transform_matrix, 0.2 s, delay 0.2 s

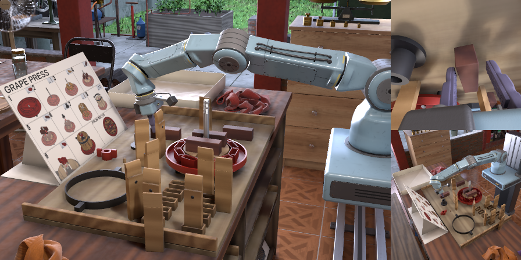R 720 -15 53, -25 -1 -97, 4 -100 0, 42. Base. Camera 167 1302 621, 28 -88 -37, -95 -30 0
matrix: 0.968 0.044 -0.246 0.720 0.043 -0.999 -0.009 -0.015 -0.246 -0.002 -0.969 0.053; gripper: 0.042
base: 0.000 0.000 0.000

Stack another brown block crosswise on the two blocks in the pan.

matrix: 0.971 0.043 -0.237 0.721 0.042 -0.999 -0.006 -0.017 -0.237 -0.004 -0.971 0.044
